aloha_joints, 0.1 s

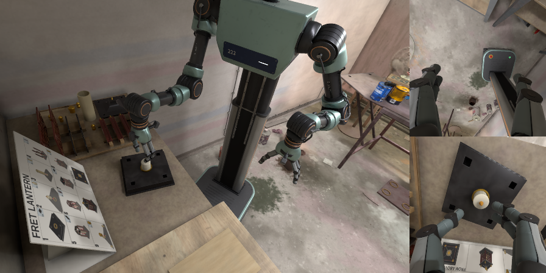R joints 21 -5 86 -5 -106 -81, 527 -199 966, 1 1 -100, 15 99 1, 51, tips 0 -34 146, 12 33 147, -12 33 147. L joints -26 27 137 25 -107 110, 269 288 985, 0 0 -100, 0 -100 0, 126, tips 0 75 145, 12 -74 147, -12 -74 147. Torso joints 874. Base. Camera 972 302 1669, -66 -34 -67, -54 83 11
[-0.447, 0.464, 2.394, 0.436, -1.874, 1.919, 1.00, 0.000, 0.075, 0.145, 0.012, -0.074, 0.147, -0.012, -0.074, 0.147, 0.365, -0.096, 1.504, -0.086, -1.854, -1.416, 0.40, 0.000, -0.034, 0.146, 0.012, 0.033, 0.147, -0.012, 0.033, 0.147, 0.874, 0.000, 0.000, 0.000]

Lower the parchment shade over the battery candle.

[-0.445, 0.459, 2.394, 0.432, -1.877, 1.916, 1.00, 0.000, 0.075, 0.145, 0.012, -0.074, 0.147, -0.012, -0.074, 0.147, 0.411, 0.023, 1.504, 0.005, -1.888, -1.224, 0.59, 0.000, -0.047, 0.146, 0.012, 0.044, 0.147, -0.012, 0.045, 0.147, 0.874, 0.000, 0.000, 0.000]
